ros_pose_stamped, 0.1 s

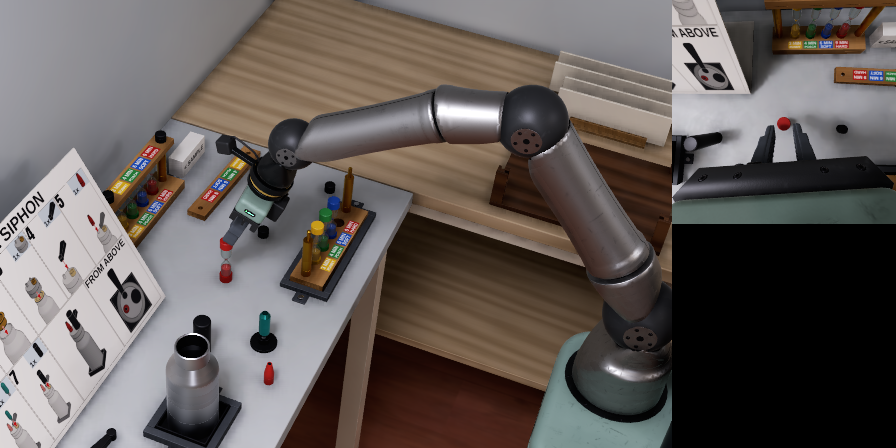R 690 68 116, 40 4 -91, 9 -100 0, 25. Camera 126 1301 1354, 23 -71 -67, -93 -37 8
pose: {position: {x: 0.6895, y: 0.0684, z: 0.1165}, orientation: {x: -0.977, y: -0.046, z: -0.207, w: 0.012}}
gripper: {position: 0.0249}

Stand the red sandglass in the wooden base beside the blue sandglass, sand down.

pose: {position: {x: 0.6981, y: 0.0685, z: 0.0953}, orientation: {x: -0.977, y: -0.049, z: -0.206, w: 0.012}}
gripper: {position: 0.0399}
